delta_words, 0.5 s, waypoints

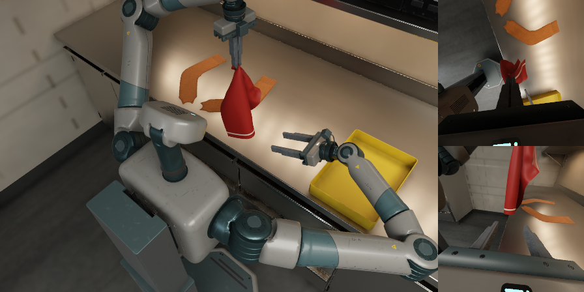R 151 990 817, -77 34 55, 60 7 80, 71. L 4 727 953, 0 100 0, 79 0 61, 2. Base. Camera 2060, -6 77 63, 100 7 0

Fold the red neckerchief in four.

R left 19 up 18 away 27 tipnear 6 ccw 9 tipleft 4 L right 8 away 9 cw 20 close 2 B500500500
